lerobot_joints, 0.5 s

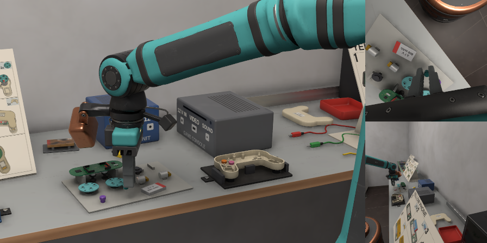R joints -32 -10 121 0 68 -33, 463 247 48, 0 0 -100, -90 43 0, 12. Camera -591 572 542, 87 -37 -32, -39 -92 1
{"j1.pos": -31.6, "j2.pos": -9.7, "j3.pos": 121.5, "j4.pos": -0.2, "j5.pos": 68.1, "j6.pos": -32.8, "grip.pos": 11}

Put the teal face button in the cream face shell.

{"j1.pos": -30.3, "j2.pos": -10.3, "j3.pos": 120.7, "j4.pos": -0.2, "j5.pos": 69.5, "j6.pos": -36.6, "grip.pos": 9}
